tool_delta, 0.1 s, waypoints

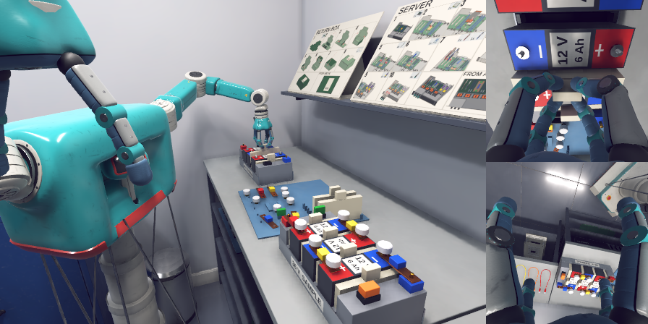R -150 66 207, -1 100 0, 27 0 96, 126, tips 0 -73 123, 72 0 123, 0 72 123, -72 0 123. L 73 340 1205, 4 100 0, 50 -2 87, 17, tips 0 15 122, 15 0 123, 0 -16 122, -15 0 122. Base. Camera 1341, -2 32 95, 100 7 0

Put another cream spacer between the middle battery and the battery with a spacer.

R499500500i500500500m500500500r500500500 L501500500500501500486t500482489i471500479m500530480r529500480 B501500500
